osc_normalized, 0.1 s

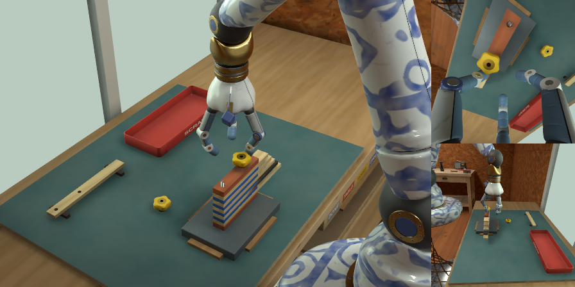R 446 -133 1003, 0 0 -100, 100 0 0, 54, tips 0 -38 147, 29 17 146, -29 17 146. Base. Camera -35 610 1638, 46 -67 -58, -83 -56 -1

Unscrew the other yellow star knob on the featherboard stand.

[0.023, 0.074, 0.000, 0.000, 0.000, 0.000, 0.26, 0.000, 0.007, -0.002, 0.000, 0.000, 0.000, 0.000, 0.000, 0.000, 0.000, 0.000, 0.000]
